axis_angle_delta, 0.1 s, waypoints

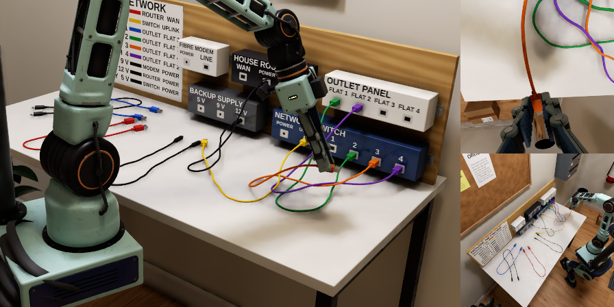R 499 -121 950, 26 -34 -91, 80 60 0, 15. Base. Camera -345 -1007 1492, 52 75 -41, 83 -55 4

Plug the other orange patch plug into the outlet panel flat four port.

position: 3.7 -0.3 1.2; rotation: -0.01 -0.04 1.00 13.1; gripper: 0.0
base: 0.0 0.0 0.0
